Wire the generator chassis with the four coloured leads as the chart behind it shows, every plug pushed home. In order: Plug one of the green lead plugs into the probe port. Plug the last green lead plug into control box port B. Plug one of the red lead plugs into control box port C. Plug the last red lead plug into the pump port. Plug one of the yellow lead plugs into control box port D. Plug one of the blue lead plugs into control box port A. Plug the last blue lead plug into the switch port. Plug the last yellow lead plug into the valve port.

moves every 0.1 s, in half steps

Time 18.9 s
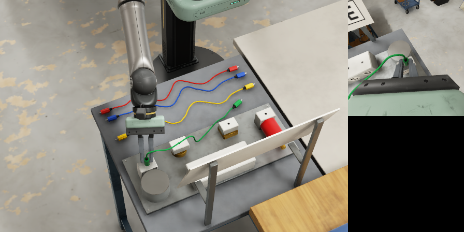C556 R483874460503567426400500496014e474815591

R499526498
R499526498
R499528498
R499502498502500499500
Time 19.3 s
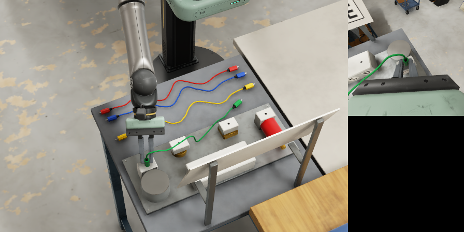C556 R483875460503566425400500496014e473815591

hold
hold
hold
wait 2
R499500498
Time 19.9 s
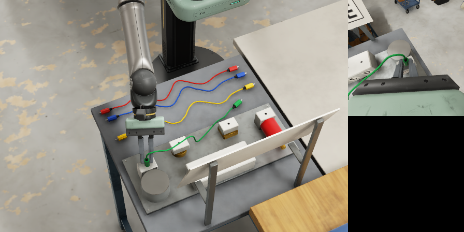C556 R483875460503567426400500496014e473815591

R499498498502500499500
hold
hold
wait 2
R500498500498500501514
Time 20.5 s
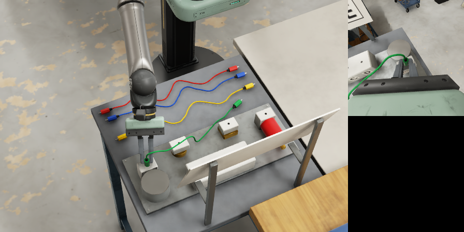C556 R483875460504568427400501496014e473816591

R500498500498500501512
hold
hold
R500494504
